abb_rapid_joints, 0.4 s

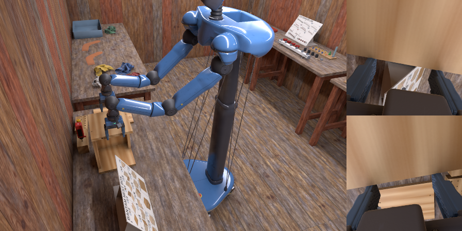R joints -8 44 64 -2 -106 -83, 674 -136 313, 3 -2 -100, 100 1 2, 80. L joints -8 43 65 -1 -107 -82, 671 142 313, 3 2 -100, -100 -1 -3, 80. Torso joints 808. Base. Camera 725 1312 1300, -26 -76 -60, -95 32 2
T_ROB_R: MoveAbsJ [-8.2,44.0,63.6,-1.6,-106.3,-83.0], vmax, fine, tool0;
T_ROB_R: g_MoveTo 79.8;
T_ROB_L: MoveAbsJ [-7.7,43.1,65.3,-1.5,-106.8,-81.9], vmax, fine, tool0;
T_ROB_L: g_MoveTo 80.2;
Set_torso [807.9];
Set_base [0.0,0.0,0.0];

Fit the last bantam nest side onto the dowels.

T_ROB_R: MoveAbsJ [-7.5,47.1,55.1,-0.2,-102.2,-83.5], vmax, fine, tool0;
T_ROB_L: MoveAbsJ [-8.4,46.5,56.4,0.2,-102.7,-80.6], vmax, fine, tool0;
Set_base [-0.1,0.1,0.0];
